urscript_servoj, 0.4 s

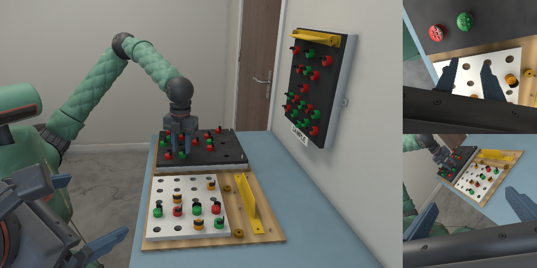R joints 64 101 -24 104 153 -77 -15, 493 -568 310, 43 81 -40, 73 -57 -37, 110. L joints 142 21 -117 104 -44 77 -49, 635 -37 121, 0 0 -100, 91 -42 0, 37. Torso joints 271. Base. Camera 617 -887 561, 9 91 -41, 99 -10 1
servoj([1.1200, 1.7588, -0.4236, 1.8149, 2.6761, -1.3465, -0.2645]) # right
rq_move(0) # right
servoj([2.4720, 0.3698, -2.0499, 1.8222, -0.7747, 1.3492, -0.8521]) # left
rq_move(168) # left
set_torso([0.271])
set_base([0.000, 0.000, 0.0000])

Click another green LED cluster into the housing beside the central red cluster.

servoj([1.1192, 1.7565, -0.4190, 1.8151, 2.6744, -1.3469, -0.2603]) # right
servoj([2.4508, 0.1797, -2.0377, 1.6650, -0.7157, 1.3230, -0.6696]) # left
set_torso([0.270])
set_base([0.000, 0.000, 0.0002])
